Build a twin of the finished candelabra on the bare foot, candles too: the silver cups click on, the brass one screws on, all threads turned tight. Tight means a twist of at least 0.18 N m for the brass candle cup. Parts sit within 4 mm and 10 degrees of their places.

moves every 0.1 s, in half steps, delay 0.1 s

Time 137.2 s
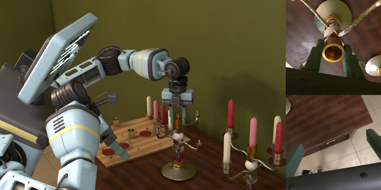C521 R477640520553582521536500407110e457637445 L524672624500600500594500466033e460621669

L500500500499608502500
L500500500500608500500e502502499
L500500500500606500500
L500500500502608501500
L500500500502608501500
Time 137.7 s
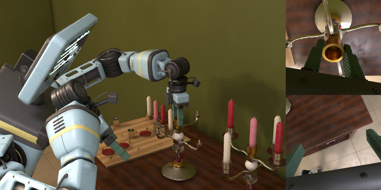C521 R477640520553582521536500407110e457638445 L524672624500600499520499402033e461624670

L500500500501606502500
L500500500501608502500
L501500498500608500500
L501500498500608500500e500502500
L501500498500608500500
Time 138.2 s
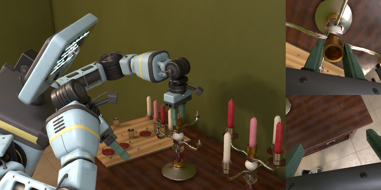C521 R477640520553582521536500407110e457638445 L524672624500600500427500431033e462627670

L501500498500608500500
L501500498499608502500
L501500498499606502500
L501500498499608502500e500502500
L501500498499608502500
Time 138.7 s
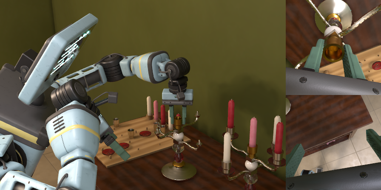C521 R477640521553582521536500407110e457638445 L524672624500600500403500526033e462629670

L501500498501608502500
L500500500501608502500
L498500499501608502500
L498500499501608502500
L500500500501600502500e504500495
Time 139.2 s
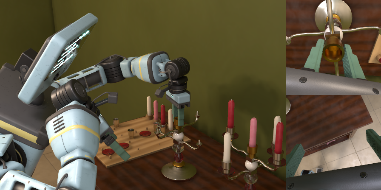C521 R477640520553582521536500407110e457637445 L524672624501600499472501596033e462630670

L500500500502562501500
L500500500502522501500
hold
hold
L500500500502500501510
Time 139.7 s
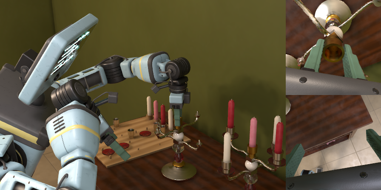C521 R477640520553582521536500407110e457638445 L524672624500600499520501598033e462630670

L500500500502500501508
hold
hold
L500500500501492498500
L500500500501454498500
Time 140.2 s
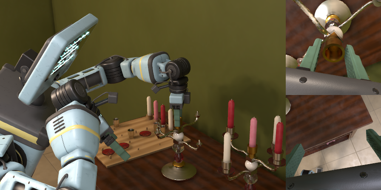C521 R477640520553582521536500407110e457638445 L524672624500600500519500598041e462630670

L500500500500416500500
L500500500500398500500
L500500500500394500500e496488501
L500500500500394500500
L498500499501394498500
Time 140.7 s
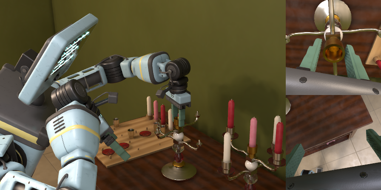C521 R477640520553582521536500407110e457638445 L524672624500600500449500586041e462629670

L500502500501394498500
L500500500500396500500
L500500500498394499500
L500500500501394498500e495492503
L500500500501396498500
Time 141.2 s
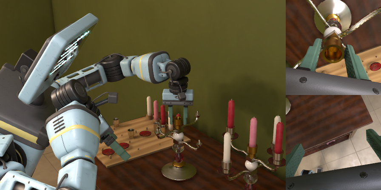C521 R477640520553582521536500407110e457638445 L524672624500600500400500503041e462628670

L500498500500396500500
L500500500500394500500e499488498
L500500500500394500500
L500500500501394498500
L500500500501394498500
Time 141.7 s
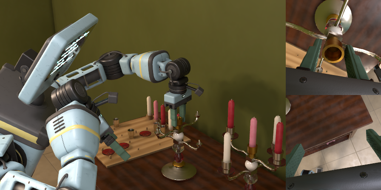C521 R477640520553582521536500407110e457638445 L524672624500600500444499417041e461625669

L500500500500394500500
L500500500500396500500e496488499
L500500500500394500500
L500498500500394500500
L500500500501394498500
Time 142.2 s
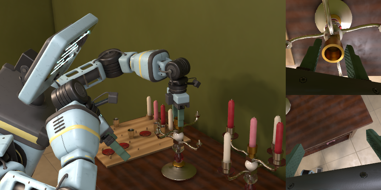C521 R477640520553582521536500407110e457638445 L524672624500600499540500408041e461623669

L500500500501394498500
L500500500500394500500e497486497
L500500500500396500500
L500500500500394500500
L500500500500402500500
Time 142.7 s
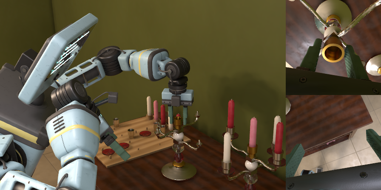C521 R477640520553582521536500407110e457638445 L524672624500600500599500485041e460621669

L500500500500438500500
hold
L500500500500498500500
L500500500500500500481
hold
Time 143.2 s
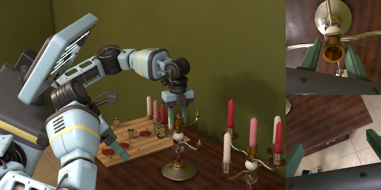C521 R477640520553582521536500407110e457638445 L524672624500600500595500531041e460620669

hold
hold
L500500500500508500500
L500500500500546500500
L500500500500586500500e502504501
